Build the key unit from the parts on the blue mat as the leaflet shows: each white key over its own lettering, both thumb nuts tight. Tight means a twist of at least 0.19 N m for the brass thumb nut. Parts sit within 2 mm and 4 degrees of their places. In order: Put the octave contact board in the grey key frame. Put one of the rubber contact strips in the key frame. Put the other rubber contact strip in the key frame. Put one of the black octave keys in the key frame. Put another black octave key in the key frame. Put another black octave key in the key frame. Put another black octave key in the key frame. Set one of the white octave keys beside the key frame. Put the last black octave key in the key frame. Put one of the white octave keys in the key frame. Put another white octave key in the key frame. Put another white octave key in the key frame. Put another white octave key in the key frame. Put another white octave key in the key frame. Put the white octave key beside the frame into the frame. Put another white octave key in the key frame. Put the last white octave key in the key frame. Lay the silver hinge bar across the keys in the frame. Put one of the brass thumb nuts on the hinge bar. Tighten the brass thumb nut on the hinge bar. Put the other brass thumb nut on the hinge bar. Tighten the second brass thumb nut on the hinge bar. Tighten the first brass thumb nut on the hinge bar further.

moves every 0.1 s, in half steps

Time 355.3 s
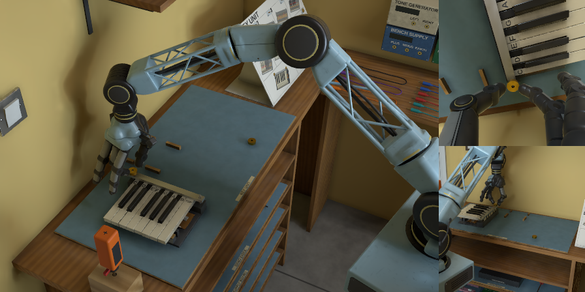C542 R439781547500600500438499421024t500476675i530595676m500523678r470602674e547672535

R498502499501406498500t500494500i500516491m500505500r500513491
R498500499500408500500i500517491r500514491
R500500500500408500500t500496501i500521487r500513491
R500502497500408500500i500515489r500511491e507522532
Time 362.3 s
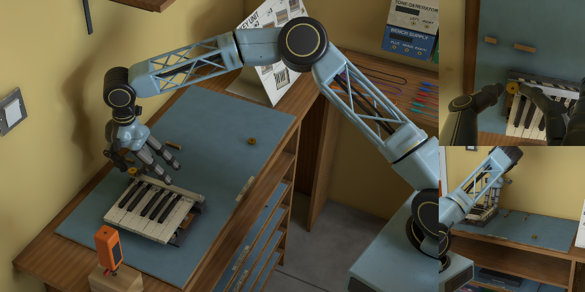C542 R438783546501600500595499469025t500475675i530625657m500523678r470625657e550685550

R500500500500516500500t500504501m500501500
R500498503500528500500t500504501m500501500
R500500503500544500500t500500499m500496499r500499501
R502500501500564500500t500502498i500496504m500490497r500496504e499488489
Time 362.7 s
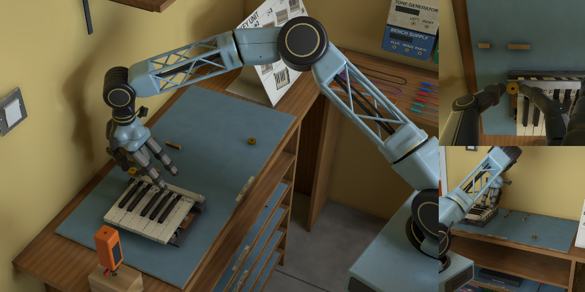C542 R438783546501600500585499448022t500478676i530625657m500523678r470624657e550684549

R502498501500582500500t500504498i500493506m500486496r500493506
R502498501500592500500t500505498i500493506r500493506
R499498502502596501500i500492506m500488496r500492506
R500498503502598501500i500492506r500492506
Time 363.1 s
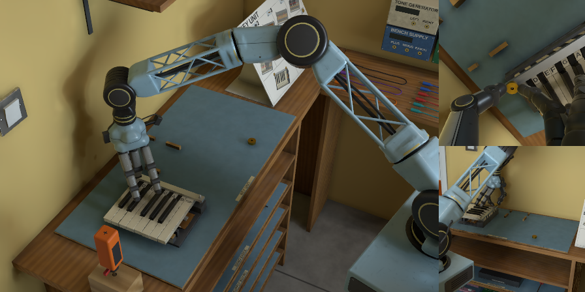C542 R439783546501600500545500411019t500478675i530617663m500521678r470617663e549680545

R500498503500598500500i500492506r500492506e497482479
R500498503499598502500t500505499i500492505r500492505
R502498504499598502500i500492505r500492505
R502496504500598500500i500492505r500492505
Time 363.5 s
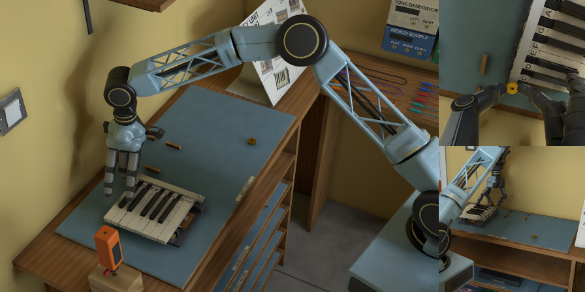C542 R439783546500600500470499405019t500478675i530606671m500521678r470606671e548675540

R502498504500598500500i500492504r500492504
R503498503500598500500i500494503
R503498503500598500500i500496502r500496502
R502498501500596500500i500496502r500495502
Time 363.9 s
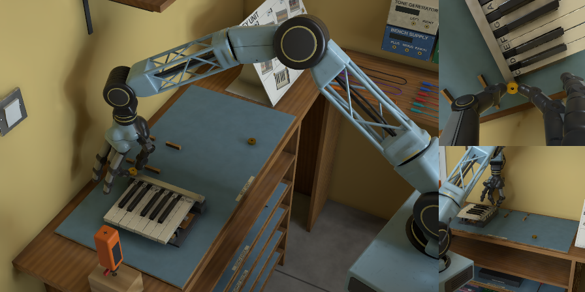C542 R439783546500600500416500445019t500479675i530599675m500521678r470599674e546672533

R502498501500592500500i500496502m500487496
R502498501500564500500
Ri500498501
Ri500498500
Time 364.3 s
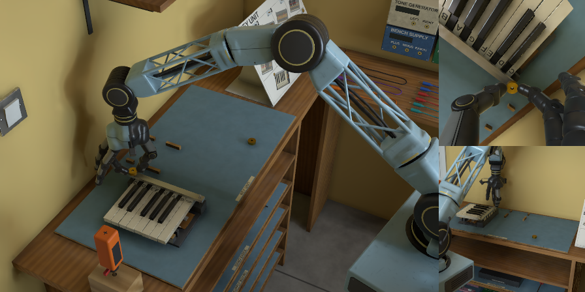C542 R439782546500600500402500479019t500479675i530596676m500521678r470595676e545670529

hold
hold
R503498503500500500500t500502499m500493498
Rt500501500i500501500m500499500
Rt500499500m500501500
